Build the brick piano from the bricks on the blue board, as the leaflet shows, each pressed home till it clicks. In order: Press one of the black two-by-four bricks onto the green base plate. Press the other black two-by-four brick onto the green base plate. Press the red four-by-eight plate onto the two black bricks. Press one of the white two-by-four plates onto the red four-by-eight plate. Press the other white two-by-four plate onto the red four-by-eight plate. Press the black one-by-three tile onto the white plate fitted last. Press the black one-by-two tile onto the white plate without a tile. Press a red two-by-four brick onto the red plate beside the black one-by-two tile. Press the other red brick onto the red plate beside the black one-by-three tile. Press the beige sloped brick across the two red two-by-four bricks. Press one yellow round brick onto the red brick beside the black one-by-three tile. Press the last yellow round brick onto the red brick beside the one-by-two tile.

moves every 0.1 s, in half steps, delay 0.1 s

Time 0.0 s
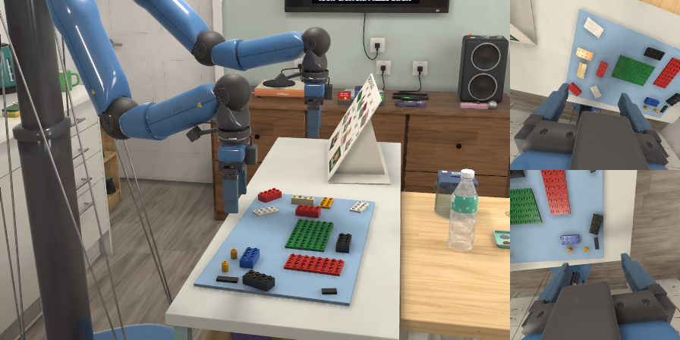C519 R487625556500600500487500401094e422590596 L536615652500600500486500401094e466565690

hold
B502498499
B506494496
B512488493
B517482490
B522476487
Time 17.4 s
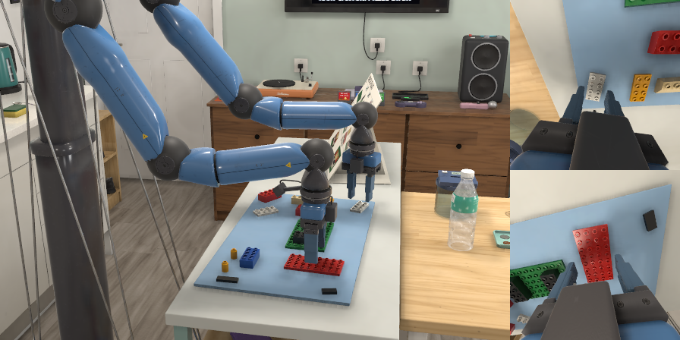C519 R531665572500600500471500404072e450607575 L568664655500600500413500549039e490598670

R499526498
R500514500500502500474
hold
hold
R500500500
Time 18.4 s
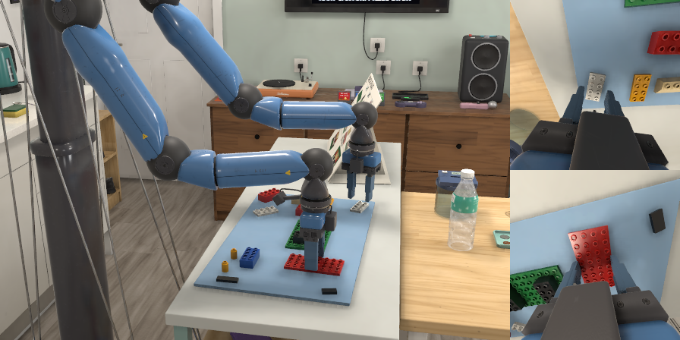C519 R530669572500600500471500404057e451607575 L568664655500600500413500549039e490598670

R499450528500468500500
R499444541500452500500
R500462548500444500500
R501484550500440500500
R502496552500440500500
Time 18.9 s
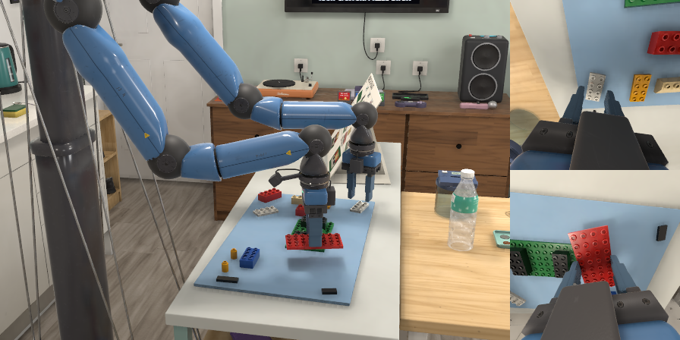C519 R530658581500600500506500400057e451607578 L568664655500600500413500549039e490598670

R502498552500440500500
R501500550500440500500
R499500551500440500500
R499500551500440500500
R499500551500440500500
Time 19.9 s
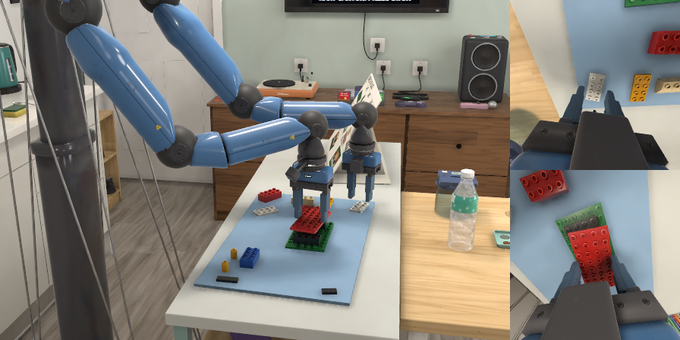C519 R531658608500600500593500464057e453604589 L568664655500600500413500549039e490598670

R501520507500490500500
R500516503
hold
R500500500500500500500
hold
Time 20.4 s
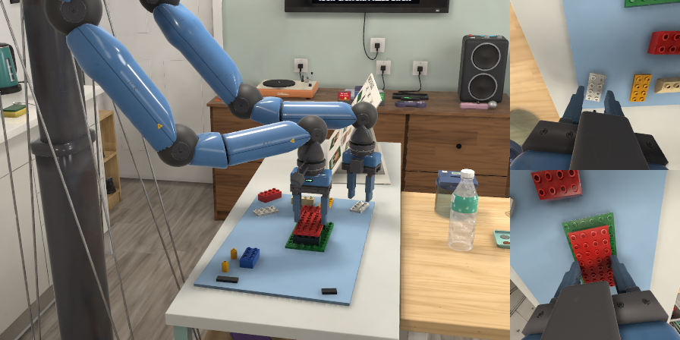C519 R531662611500600500597500474057e454604590 L568664655500600500413500549039e490598670

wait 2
R500502500
R500504500
R500504500
R499506498
R497512500
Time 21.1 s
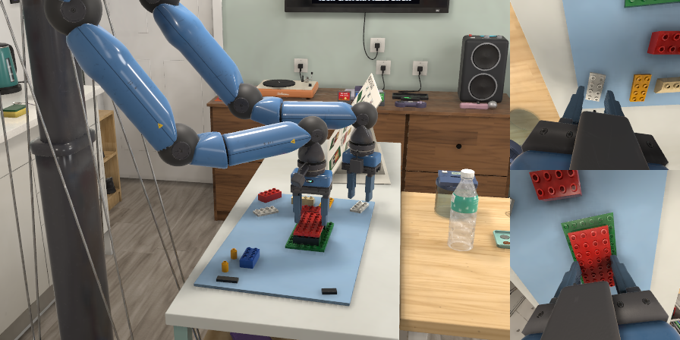C519 R531662611500600500597500474057e454604590 L568664655500600500413500549039e490598670

R497532500
R497552500
R499552498
R499550498 L507506499
R499532498
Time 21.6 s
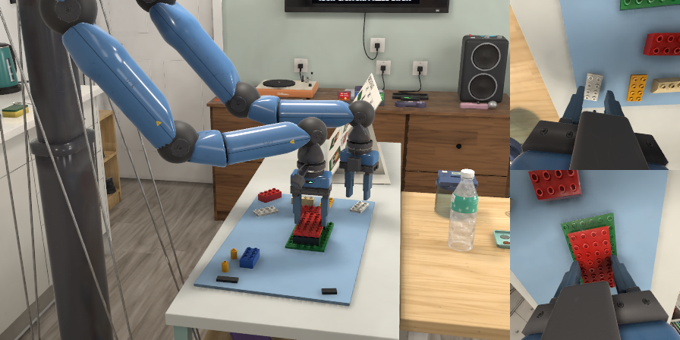C519 R531663611501600500597499474057e456602590 L567663655501600500413500549039e490598670

R499516498
R497512500
hold
hold
hold
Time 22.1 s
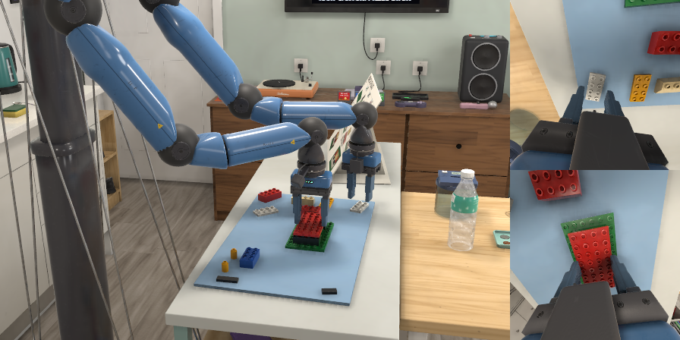C519 R531663611500600500597500474057e454604590 L568664655500600500413500549039e491598670

R500504500
R500496500
R500494500
hold
R497498500
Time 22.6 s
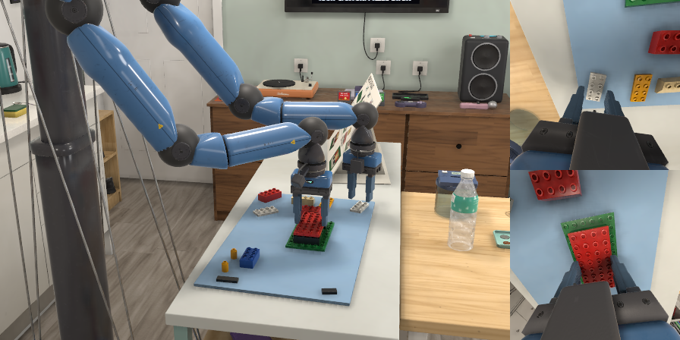C519 R531663611500600500597500474057e454604590 L569665655500600500413500549039e490598670

R497502500
R500506500
R500512500
R500530500
R500550500
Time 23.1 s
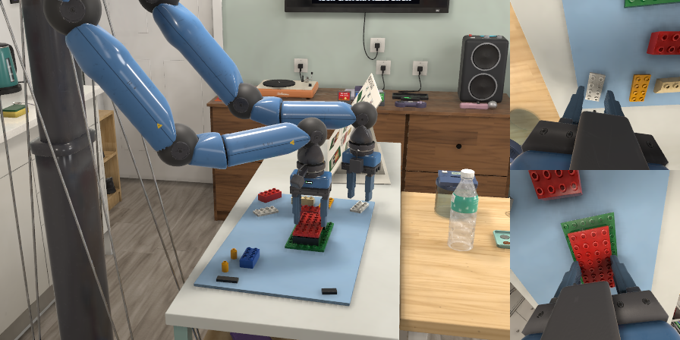C519 R531663611500600500597500474057e454604590 L568664655500600500413500549039e490598670

R500554500
R500546500
R500528500
R500512500
R500508500
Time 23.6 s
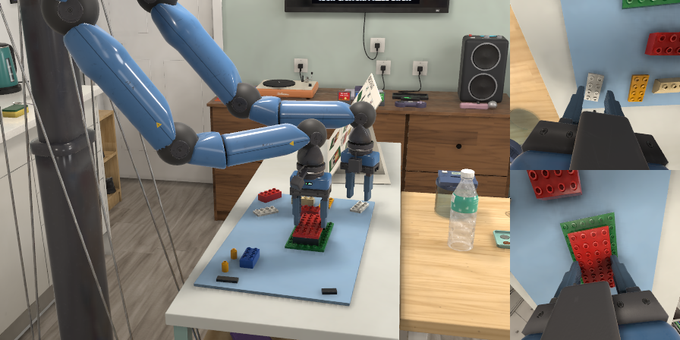C519 R531664611501600500597499474057e455603590 L568664655500600500413500549039e490598670

hold
hold
hold
L501518502
R500506500501500502510 L500532500
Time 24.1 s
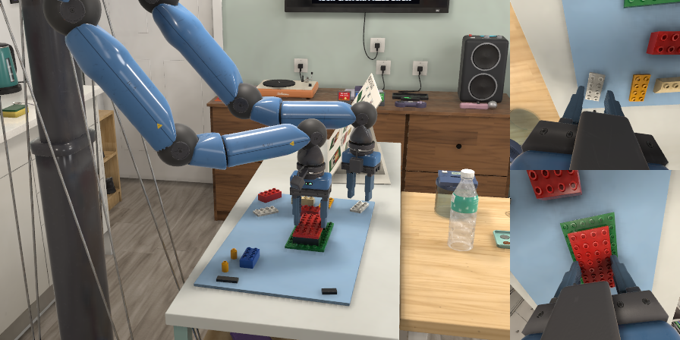C519 R531664611500600500597499474057e454604590 L568664655500600500413500549039e490598670

R500504500501500502509 L500528500
R500500500 L500514500500500500474
R500500500500500500500 L500506500
hold
hold
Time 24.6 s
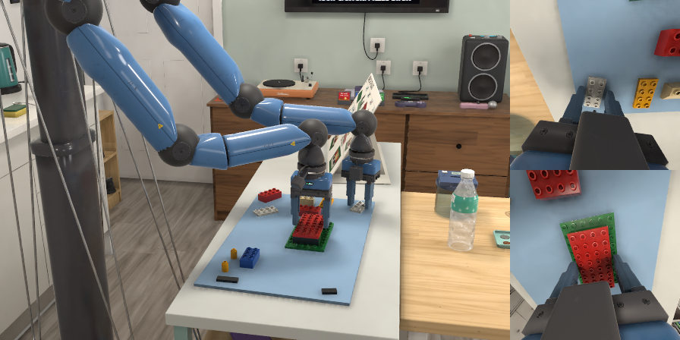C519 R531664611500600500597500474066e454604590 L568670655500600500413500549039e491598670

hold
hold
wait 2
R500496500 L499498498
R498482497500502500500 L492482493
R490470490500508500500 L480464485500498500500
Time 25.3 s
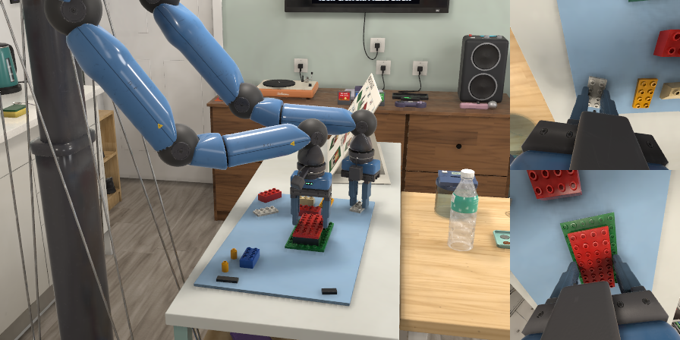C519 R531663611500600500597500474066e454604590 L568669655500600500413500549025e491598670

R472474471500522500500 L456446463500492500500
R453484450500538500464 L433436441498486501500
R437494433500552500500 L415454424498484501500
R427498420500562500500 L405480414501482502500
R425500417501566502500 L402496414501482502500
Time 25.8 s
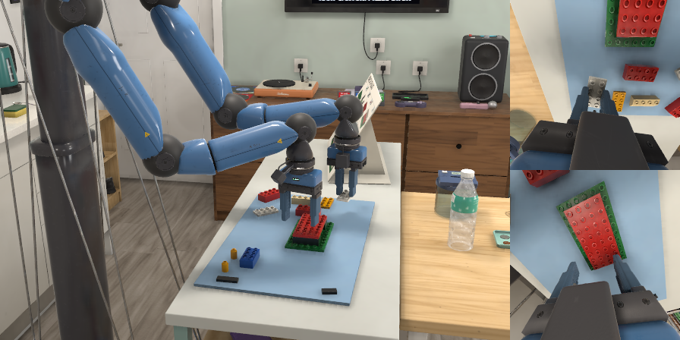C519 R520658599501600500583500444066e440612583 L552656640500600500408500540025e475607666

R425502417500566503500 L406500416498482501500
R426502418498564501500 L418504427498484501500
R426502418498564501500 L434506442500488503500
R425502417498566501500 L460516465498492501500
R425502417498566501500 L482524484
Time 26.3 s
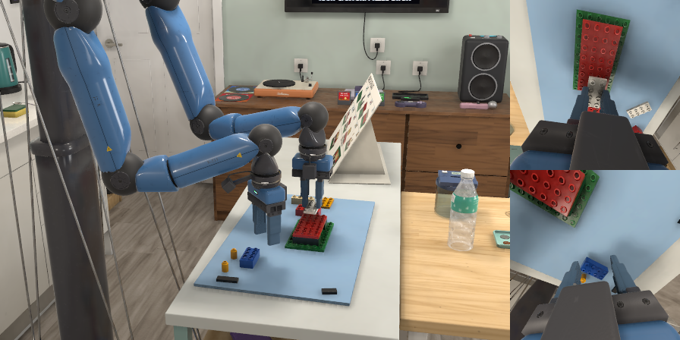C519 R502658578501600500540500408049e423616577 L531656622500600501404500527025e464611663

R427508420498562501500 L493518495
R432516426498558501500
R450526445500544500500
R467534465500528500500
R484524482498514501500
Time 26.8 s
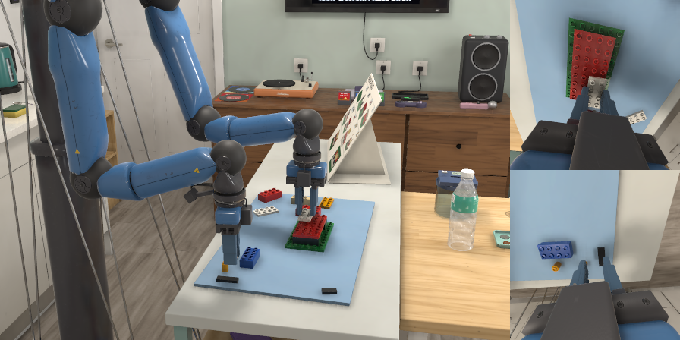C519 R483661558501600500486501401030e407618577 L529660620500600500403500526025e463612663

hold
hold
hold
R500500500 L500500497
L500502497
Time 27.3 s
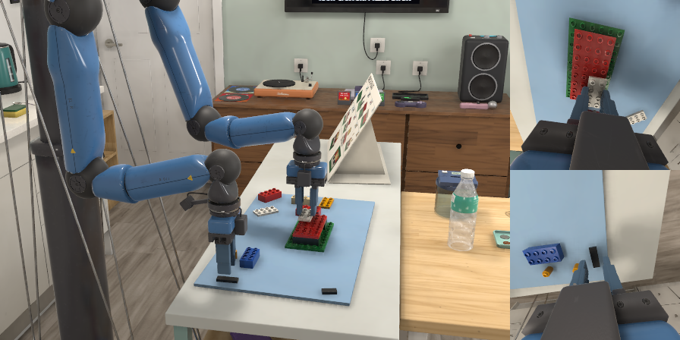C519 R481664556500600500480500402030e405618578 L529660620500600500403500526025e463612663

hold
L500504500
L500508500
L500510500
L500520500
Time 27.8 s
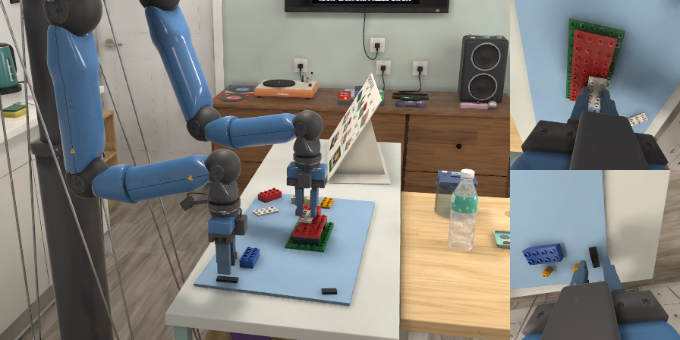C519 R481664556500600500480500402030e405618578 L529661620500600500403500526025e463612663

L500532500
L498532501
L498526501
hold
hold
L498512501501500502510
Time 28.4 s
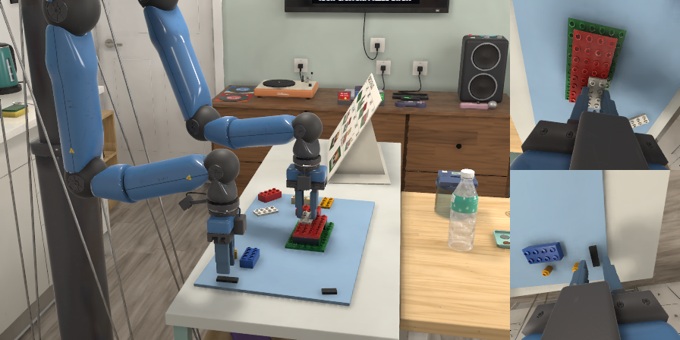C519 R481664556500600500480500402030e405618578 L529662620501600500403501526025e463611663

L498502501501500502509
L498500501
L498498501
L497482502500502500500
L493470508500506500500
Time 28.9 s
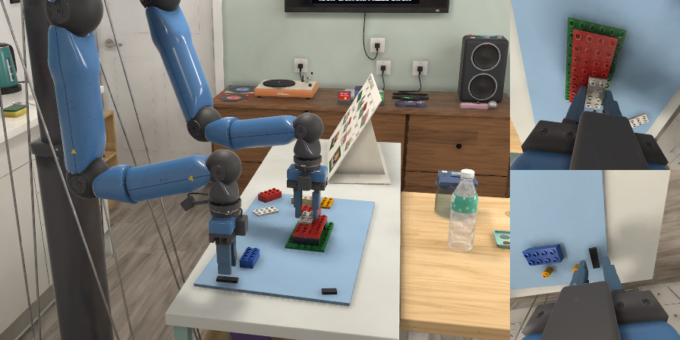C519 R482664556500600500480500402030e405618578 L529662620500600500403500526034e463612663

L483474521500516500500
L470482536500528500506
L454492551500542500500
L444498564500552500500
L439500571501556502500
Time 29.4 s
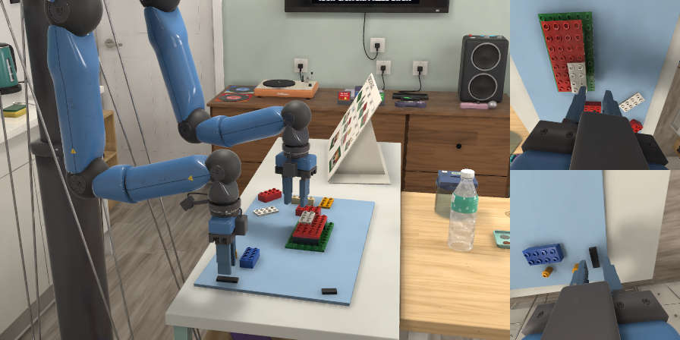C519 R481664556500600500480500402030e405618578 L521657629500600500414500551034e456614668

L439502571501556502500
L442516566500554500500
L447530559500550500500
L462534545501536502500
L477532528503522500500
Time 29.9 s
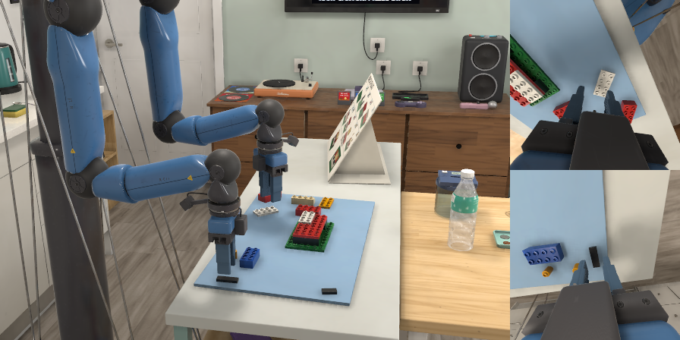C519 R481664556500600500480500402030e405618578 L506661647500600500448500586040e437618681

L489520511502510499500
L497508502
hold
hold
L500516500
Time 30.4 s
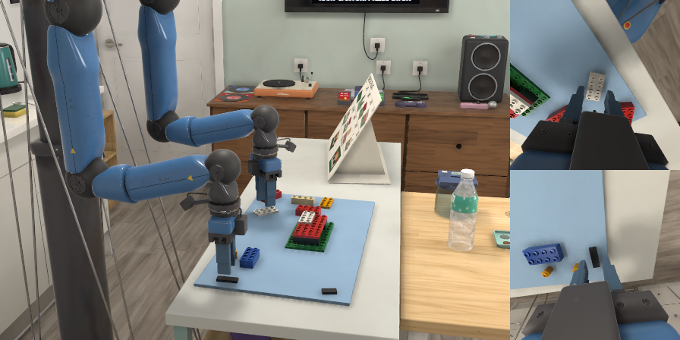C519 R481664556500600500480500402030e405618578 L504664649500600500454500589040e432618683

L500532500
L497528500
L499514498500500500474
L500506500
hold
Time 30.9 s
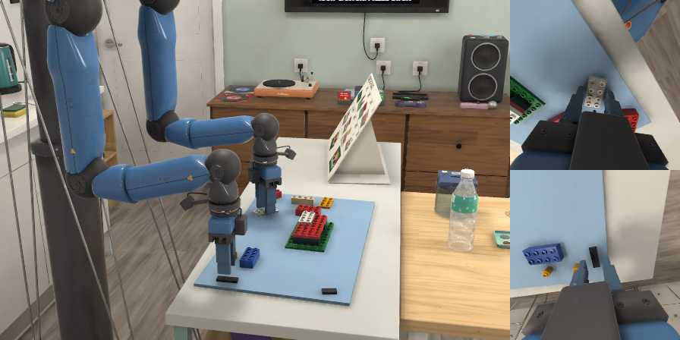C519 R481664556500600500480500402030e405618578 L503670649500600500454500589040e432618683

hold
hold
hold
hold
hold
L500496497
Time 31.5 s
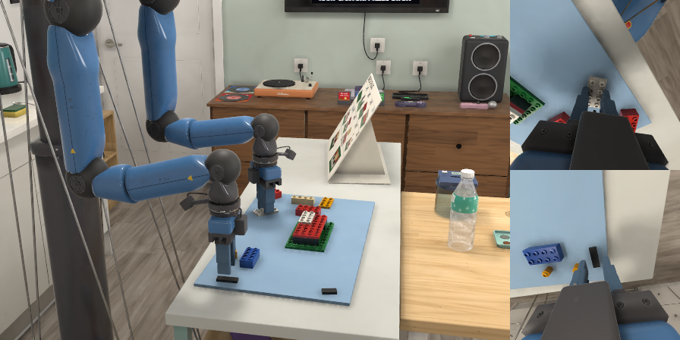C519 R481664556500600500480500402030e405618578 L503670649500600500454500589025e432618683

L504480489500494500500
L510462477500488500500
L526440446500472500500
L539430416498456501500
L550448395498446501500
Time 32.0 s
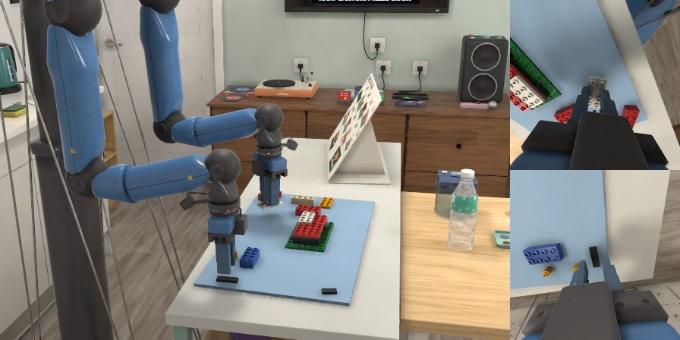C519 R481664556500600500480500402030e405618578 L509658638500600500437500577025e442617677

L555476386498442501500
L556490383500440500500
L551498387500440500500
L541504407497450500500
L529508434497464500500
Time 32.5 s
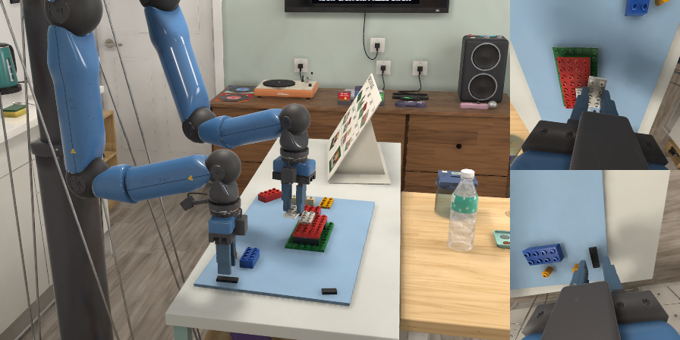C519 R481664556500600500480500402030e405618578 L522655610499600501407499538025e460612661

L516520465499482498500
L507530489499494498500
L501522502
L500508503
hold
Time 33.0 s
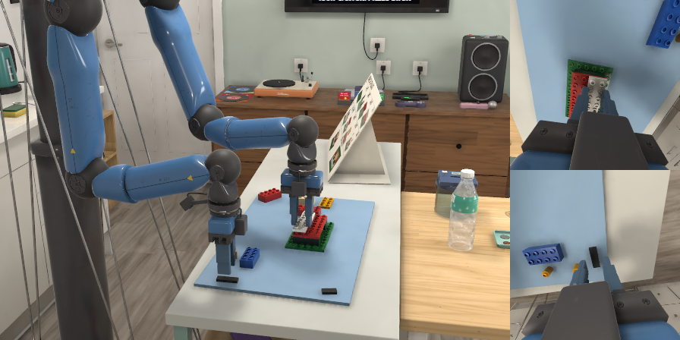C519 R481664556500600500480500402030e405618578 L525660603500600500403500526025e465609655

hold
L500500503
L502502506
L502502506
L500502503
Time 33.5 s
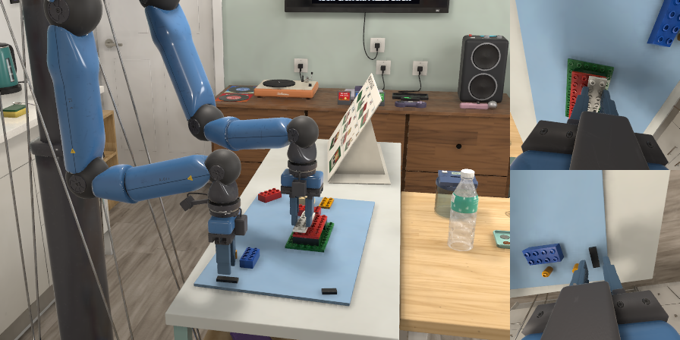C519 R481664556500600500480500402030e405618578 L525660604500600500403500526025e465609656

L498502501
L500504500
L500506500
L500510500
L500520500
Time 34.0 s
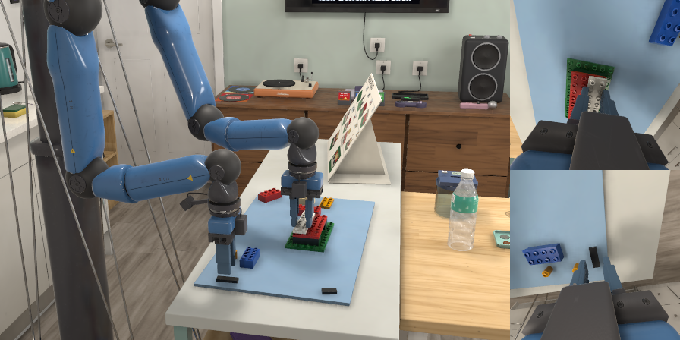C519 R481664556500600500480500402030e405618578 L525661604500600500403500526025e465609656

L500532500
L500534500
L500526500
L500514500
L500504500
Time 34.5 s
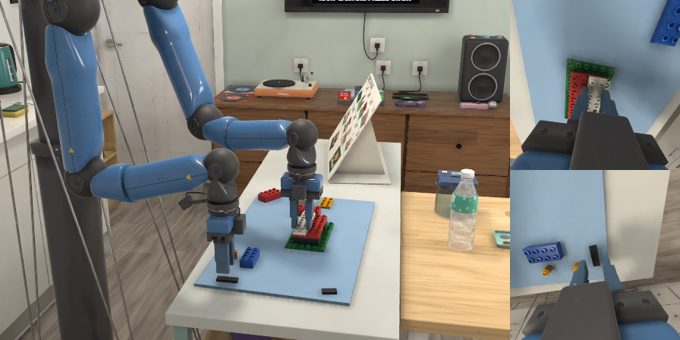C519 R481664556500600500480500402030e405618578 L525662604500600500403501526025e465609656

L500500500
hold
hold
R500520500 L500500500
R503538500 L500500500500500500510
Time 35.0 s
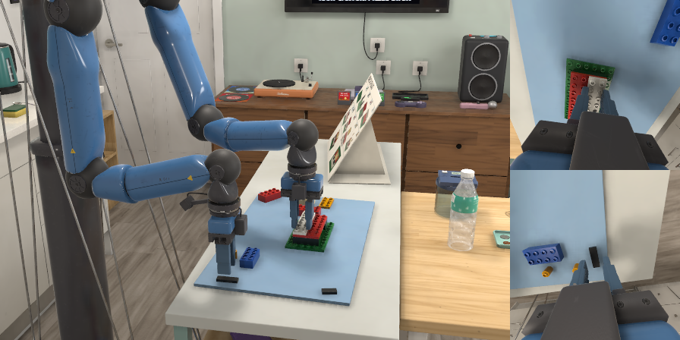C519 R481665556500600500480500402030e405618578 L525662604500600500403500526025e465609656

R501532502 L500500500500498500509
R500516500500500500477 L500498500
hold
hold
hold
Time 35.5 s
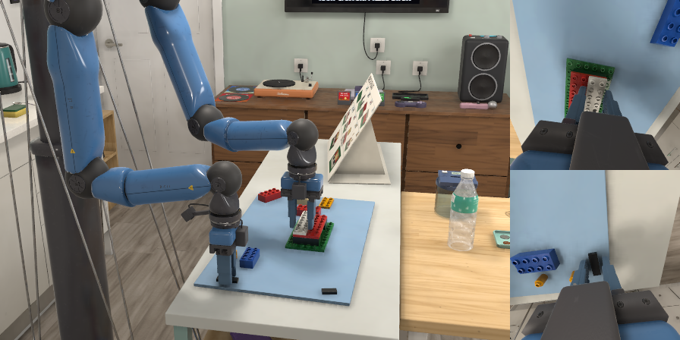C519 R481671556500600500480500402020e405618578 L525662604500600500403500525034e465609656

hold
hold
R501498502 L500498500
R502482503500498500500 L500486503
R506464508500494500500 L497472510500496500500
R520442522500480500500 L490474536501488502500
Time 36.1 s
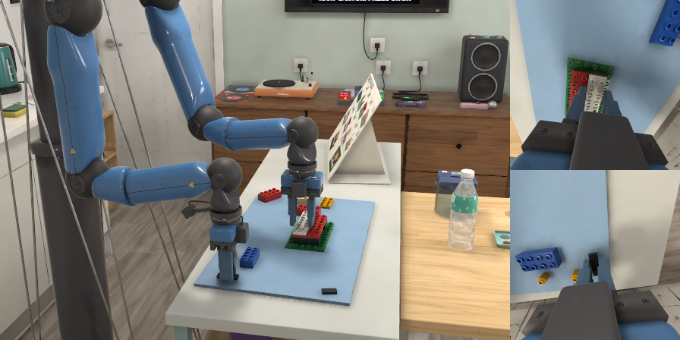C519 R482668556500600500481500402015e405618578 L525660605500600500403500525034e465609656

R535430538500466500500 L484482561500476500540
R550448555501454502500 L477492587500466500540
R562474566501444502500 L471498606500458500540
R565490571500438500500 L470502615501454502540
R565496571502438499500 L470502617501454502540
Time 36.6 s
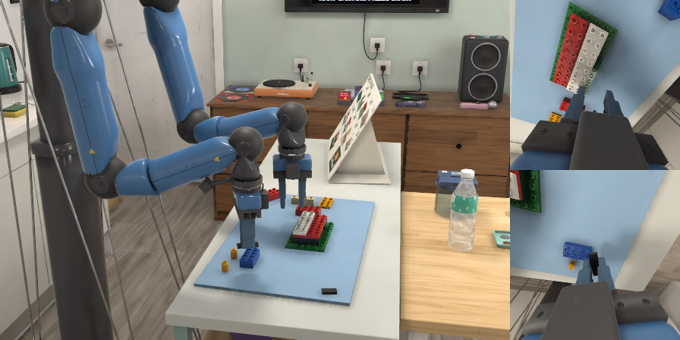C519 R495656570500600500522500402015e416617576 L519656626500600500400500495045e456614667

R564498569502440499500 L469502616500454500500
R564500569502440499500 L468500614500454500500
R564500569500438500500 L470500615501454502500
R564498569500438500500 L472504613501456502500
R564498569502440499500 L473516602503460500500
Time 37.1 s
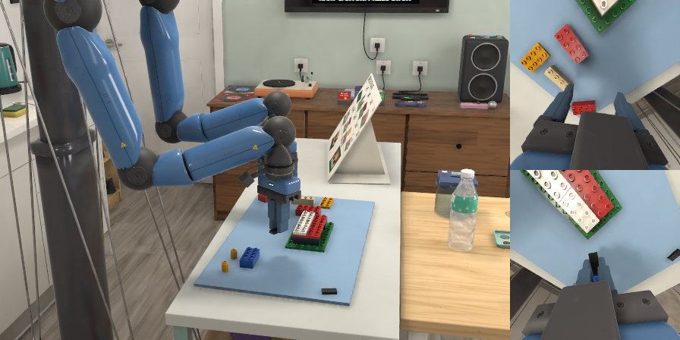C519 R512656589499600499573500432015e433614580 L511656658500600499411499454077e439618680

R563500567502442499500 L477530587503464500500
R556500558502450499500 L486536560502476499500
R543504545502460499500 L492534532502488499500
R524514527502476499500 L497520512
R510522510500490497500
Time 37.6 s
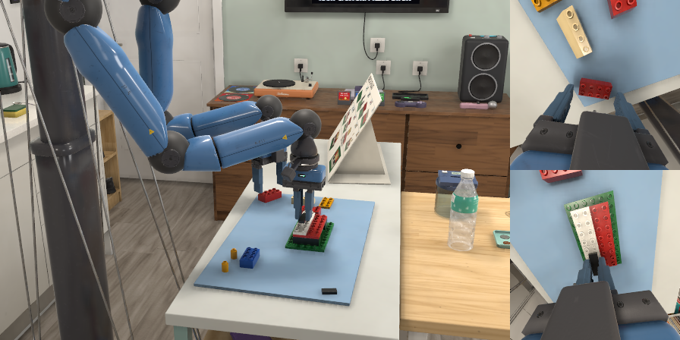C519 R527657605499600500596501472015e449607587 L507664675500600499425500434077e428617682

R503516500
R499504498500500500500 L499500498
hold
hold
R501502502
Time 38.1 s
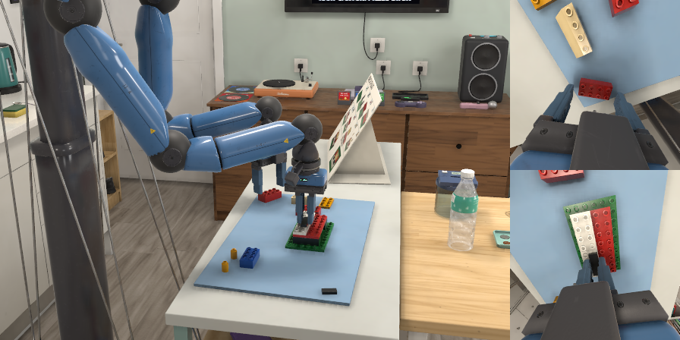C519 R528659605500600500597500474015e450607587 L506664675500600500425500434077e428617682

R501504502500498500500
R500504500
R499504498
R499506498
R500508500
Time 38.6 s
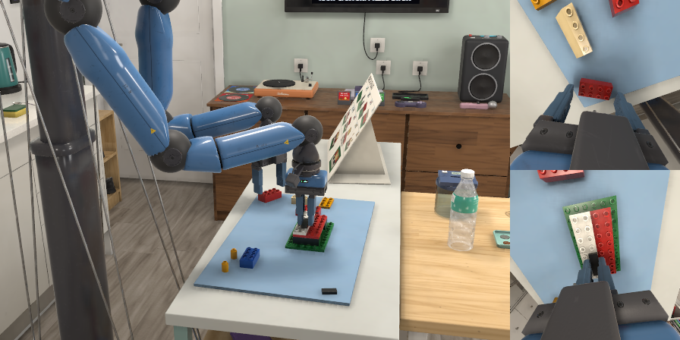C519 R528660605500600500597500475015e450606587 L506664675500600500425500434077e428617682

R500510500
R500516500
hold
hold
R500506500500500500510
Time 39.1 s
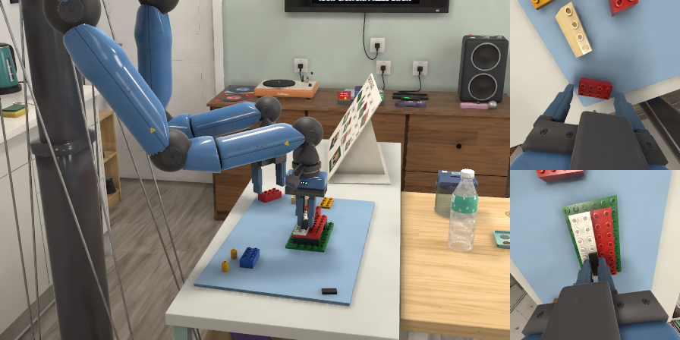C519 R528661605500600500597500475015e450606587 L506664675501600500425500434077e428617682

R500500500500500500509
hold
R498498501
R498492501
R502488499
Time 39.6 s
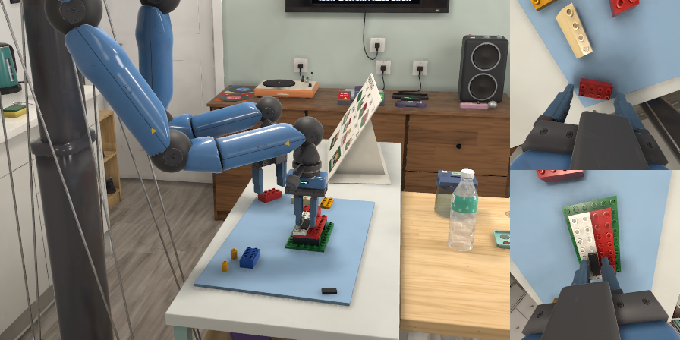C519 R528661606500600500597500475025e450606587 L507664675500600500425500434077e428618682

R516492495
R531500491
R525512493
R509522498
R500518500
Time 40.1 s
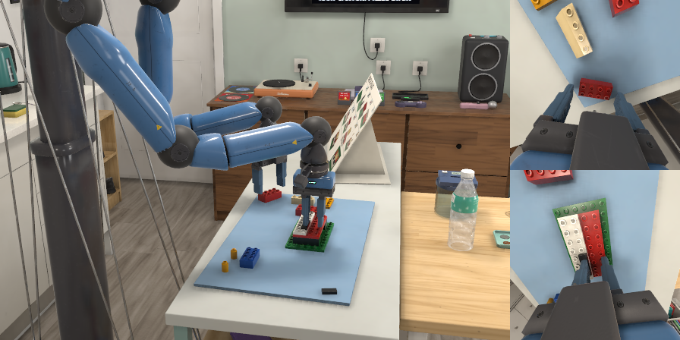C519 R532661604499600500597501475025e454604587 L507664675500600500425500434077e428617682

R499514498
R499500498
R501486494500502500500
R502476480499512498500
R502472460499524498506
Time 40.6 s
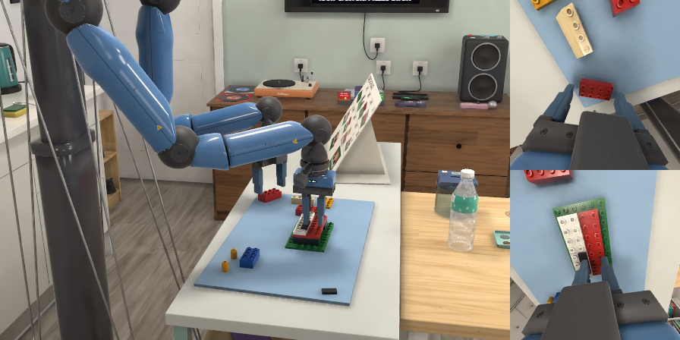C519 R533659603500600500596500473024e454604587 L507665675500600500425500434077e428618682

R499482434500540500500
R502494412500552500500
R505500402500558500500
R506502401500560500500
R506502401500560500500
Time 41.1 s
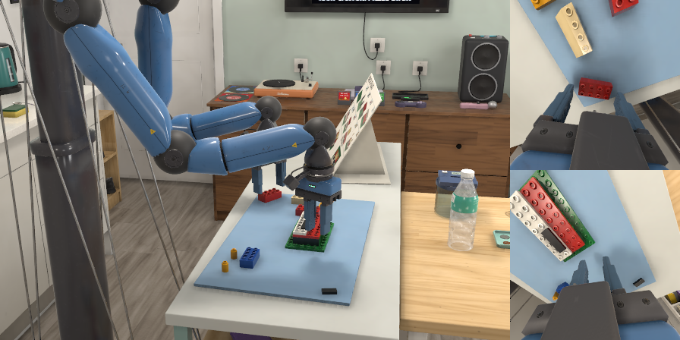C519 R534656579500600500571500430030e454605578 L506664675500600500425500434077e428617682

R506500401500560500500
R505498399500560500500 L498500501
R504500401498558501500
R504514405498556501500
R506528414499552498500
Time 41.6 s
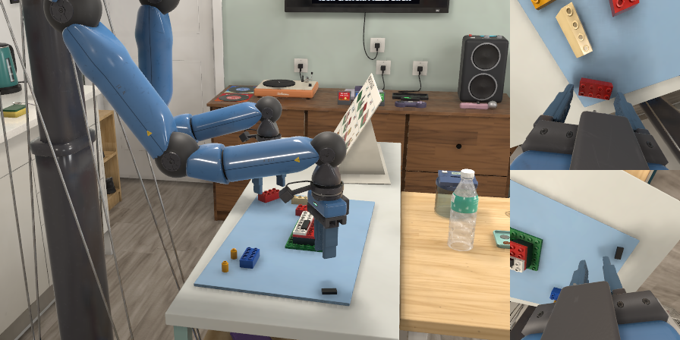C519 R535657555500600500528500404030e456603569 L506664675500600500425500434077e428617682

R505536435499540498500
R502534460500524500500
R501520482500510500500
hold
hold
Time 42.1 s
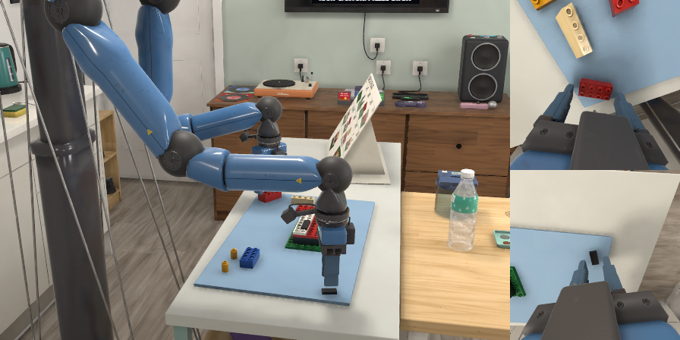C519 R536664542500600501502501400030e459600563 L507664675500600500425500434077e428617682

hold
hold
R500522503
R498538504
R498532504
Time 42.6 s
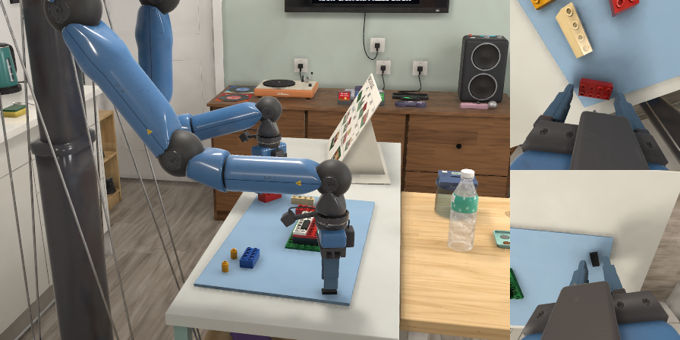C519 R536669542500600500502500400030e459600563 L506664675500600500425500434077e428617682

R501516502499500498477
hold
hold
hold
hold
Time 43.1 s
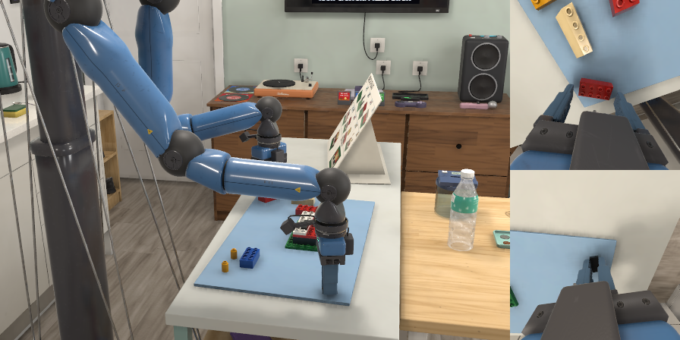C519 R536671543500600500502500400015e459600563 L506664675500600500425500434077e428617682

hold
R498496501
R497482510500496500500
R497466522500488500500
R498442552500474500500
R496428582500460500500
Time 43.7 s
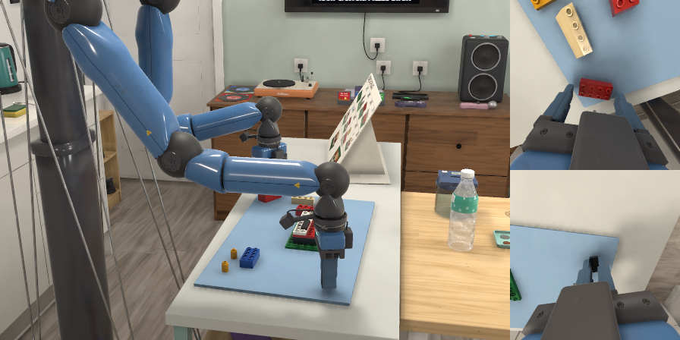C519 R535665546500600500509500400015e457602566 L507664675500600500425500434077e428617682

R493444607500448503500
R493470620500442503500
R493490625501440502500
R493498625501440502500
R492500623500440500500
